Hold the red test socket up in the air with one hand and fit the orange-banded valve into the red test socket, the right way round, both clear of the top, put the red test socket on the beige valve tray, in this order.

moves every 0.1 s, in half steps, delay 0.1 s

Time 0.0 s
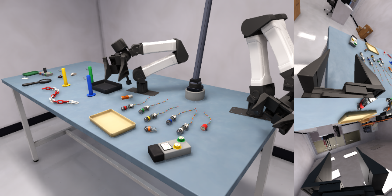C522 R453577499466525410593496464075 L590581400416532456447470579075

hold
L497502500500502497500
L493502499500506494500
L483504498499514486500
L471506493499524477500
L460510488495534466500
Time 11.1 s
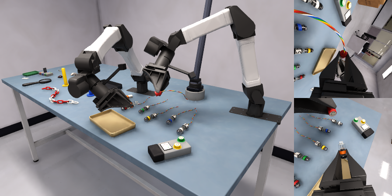C522 R483582433571566474488474404017 L505569438450557435480419444019

R509498508488494484500 L459498506473524473500
R509500505491494486500 L469500504479518481500
R507502504494496489500 L476498503484512488500
R507504504497498492500 L482496502490508493500
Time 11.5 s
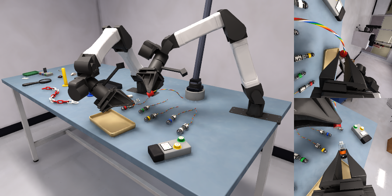C522 R485580434576558472490467406017 L499569439450556434460417460019

hold
hold
hold
R502502504500500494500 L490496505494502500500
R503500506 L490494508493502499500
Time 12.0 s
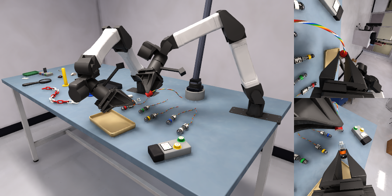C522 R485580434578556471490466406017 L498569439450556433457418463019

R505498510500502492500 L488492511487504496500
R504492514500502492500 L488490513481506494500
R505486518499502489500 L487490518477510490500
R505476521497504489500 L487490521474510487500
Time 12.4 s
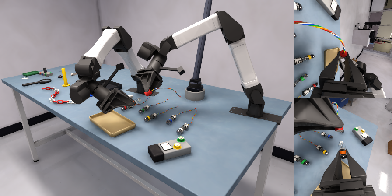C522 R486581436579554472488468406017 L498569440450553431454417469019

R505472521495504488500 L487490521474510487500
R507472519495504490500 L485492519477508490500
R505478512497502492500 L487494515481508494500
R503482511497502494500 L489494512487506496500
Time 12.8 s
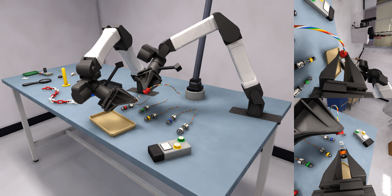C522 R487578439582549470485468406017 L497568443450547427446418483019

L490498508
hold
hold
hold
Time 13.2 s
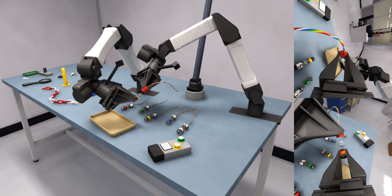C522 R487577440583547470484469406017 L495567444449545427444418488019

hold
R499488501497502497500
hold
R499486501500504497500
R499484504
R499482504500504494500
R502480504500506494500
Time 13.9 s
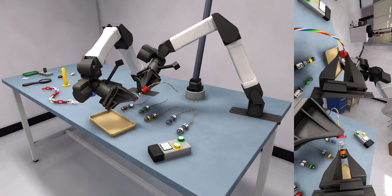C522 R487577440583547470483470406017 L495567444449545427444418488019

R509480502501504496500
R514482502500502497500
R511484502
hold
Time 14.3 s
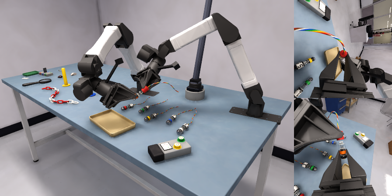C522 R488575441583546469481471406017 L495567444449545427444418488019

hold
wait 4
R508500500501500496500
R508506500503500494500
R508506500
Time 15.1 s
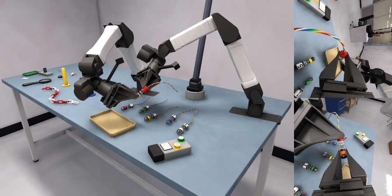C522 R489575441583546469480472406017 L495567444449545427444418488019

R508504500503500494500
R510496501500500494500
R511490502498498496500
R511488502497498497500 L496504504497500500500
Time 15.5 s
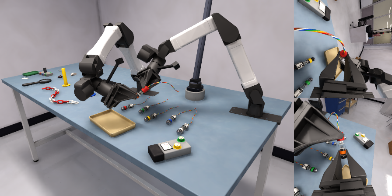C522 R489575441584544468480472406017 L496567444450545426444418489019

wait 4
R524468503495496490500 L486524512504506501500
R540448504493494483500 L476542521511510499500
R551430506492494476500 L466562532518514498500
R561412507490492469500 L458580540525518496500
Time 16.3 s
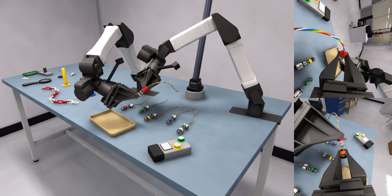C522 R490575441584544468480471406017 L495567444449544426444418489019

R571394508490490464500 L450596549531522496500
R581376509488490457500 L444612560536526492500
R591358509488490451500 L438630568543530491500
R598342510487488445500 L433644577549534490500
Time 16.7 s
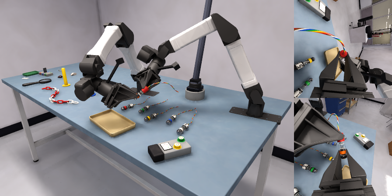C522 R490574441584543469480471406017 L495568445449544427445417489019

R600338512489488444500 L435644578550536489500
hold
L435640578
hold
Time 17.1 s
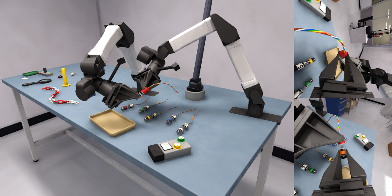C522 R492574441585543469482470406017 L495569445449545426444418489019

R588344512 L436636577549536490500
R577362510492492449500 L443618567543532491500
R566382508492494458500 L453598555536526492500
R554404506495496466500 L463574544527520494500
R541426502496498475500 L472552531520516496500
R526446501498500482500 L483530519513512498500
R509468502498500490500 L491508510506506500500
R493488502500502497500 L501486501499502501500
R480508501502504504500 L510470495492498503500
R479510500504504504500 L511466494490498502500
R482510500
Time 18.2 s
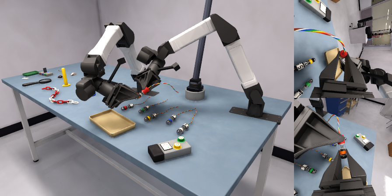C522 R490575440584545469481470407017 L496568444451543425444418489019

hold
hold
R497500500503502500500 L503484500496502502500
R507490501501500496500 L496496504501504501523
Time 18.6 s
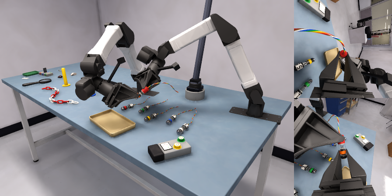C522 R490575440584545468481469407017 L496567444450543424445417489019

R509488502503500494500 L496498504503504500500
L497498506
hold
R503492500 L499494504500502500504
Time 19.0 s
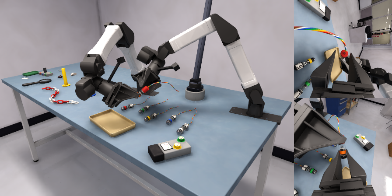C522 R491574441584544469481470407017 L495568444450544425444418489042

L505488510
L512480516500504500504
R500492500501502499500 L523466526
R497494500504504501500 L533452529
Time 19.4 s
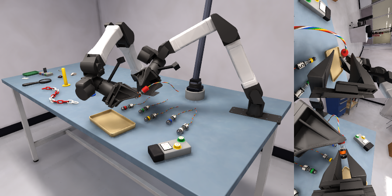C522 R491574441584544469481470406017 L496567446449544426444418490050

R493498502509504505500 L535442526
R486502504512508511500 L532436521
R471504506516512515500 L523436516
R458506508519516520500 L518440513
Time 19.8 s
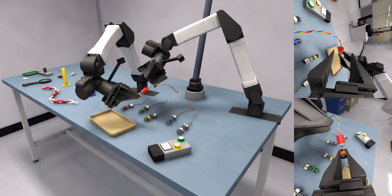C522 R489575441582548469479476405017 L501560450449545426442419490050

R445510510522522523500 L512450508500498506500
R438510512525524526500 L507462504
R431510516525528526500 L506470503
R429512519525530526500
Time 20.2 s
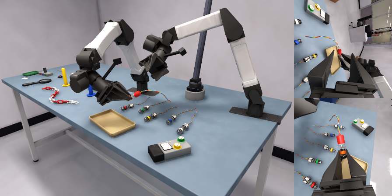C522 R480578442571563468470485406017 L503555451450545426443419490050

R429514519524530524500
R430518521524530524500
R432524522524530524500 L503480500
R433528520524532524500
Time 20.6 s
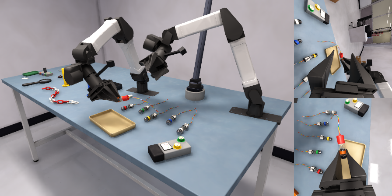C522 R468581445555577468456494411017 L503555451450545426442419490050

R440532519522530523500
R448534515520528523500
R462534512517524520500
R474532508514520518500
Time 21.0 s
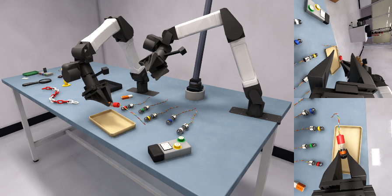C522 R459588448540587471442500419017 L503555451450545426442419490050

R482526505509514514500
R489518503505510510500
R494508500
hold
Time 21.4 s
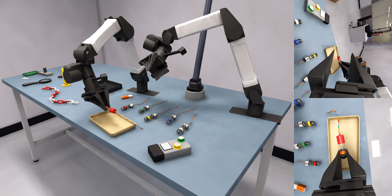C522 R456593449532591474436500423017 L503555451450545426442419490050

hold
R501496501500500503500
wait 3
R496500504
R488504508499500504500
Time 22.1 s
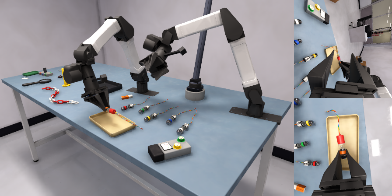C522 R456593449531591474435500424017 L503555451450545426442419490050

R486512509499500507500
R484522512498500509500
R486536512499498507500
R489546512499498507500
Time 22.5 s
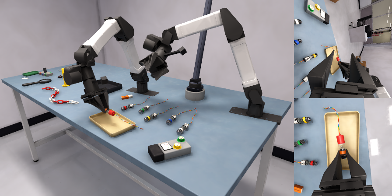C522 R454596450529592474436498424017 L503555451450545426443419490050

R492546506500498506500
R495546506
R495540506
R499534507
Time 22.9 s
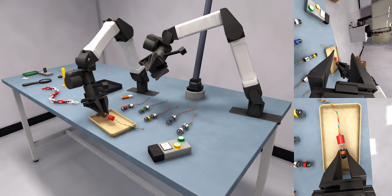C522 R453602451526593473437495423017 L503555451450545426443419490050

R499526507
R497520506
hold
hold
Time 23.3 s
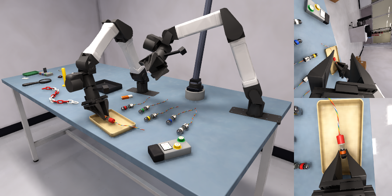C522 R453604451526593473436496423017 L503555451450545426443419490050

hold
R497516506
R497520506
hold
R497514506503500500520
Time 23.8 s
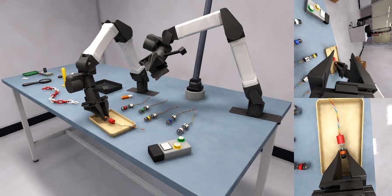C522 R453605451526593473436496423017 L503555451450545426443419490050

hold
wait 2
R497510506
R497496506503498500500
R496478507
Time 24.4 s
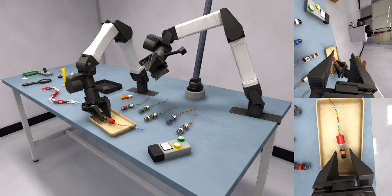C522 R453605451526593474437496423037 L503555451450545426443419490050

R489448509501496499503
R481420510499496501512
R472400513
R471394517
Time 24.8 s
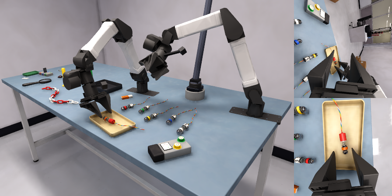C522 R452598453529593477438499421049 L503555451450545426443419490050

R467400524494502503500
R465412530497504503500
R469430529
R478448521
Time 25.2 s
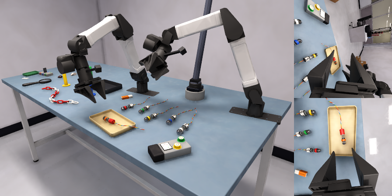C522 R447584457528593475437498422049 L503555451450545426443419490050

R486466512
hold
hold
R494486500497502503500
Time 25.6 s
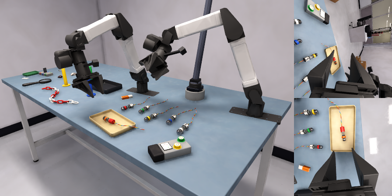C522 R445580459528593476437499422049 L503555451450545426443419490050

hold
hold
hold
hold
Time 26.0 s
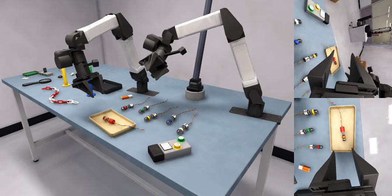C522 R445580459528593476437499423049 L503555451450545426443419490050

hold
hold
hold
hold
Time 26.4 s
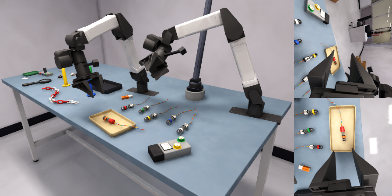C522 R445580459528593476437499423049 L503555451450545426443419490050

done
